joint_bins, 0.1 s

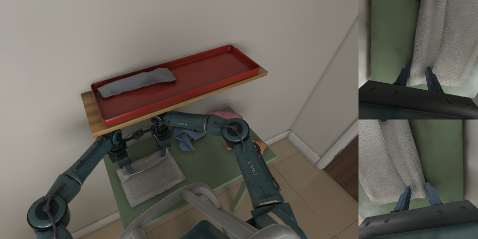R joints 101 16 -114 61 -63 77 -52, 570 -106 30, -7 8 -99, 100 1 -7, 39. L joints 96 11 -104 59 108 -81 -44, 561 51 30, -7 -8 -99, -100 -1 7, 39. Torso joints 250. Base. Camera 53 44 836, 60 -29 -75, -44 -90 -1

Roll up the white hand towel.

125 125 129 120 130 132 124 74 126 125 129 121 130 125 124 72 128 128 128 128
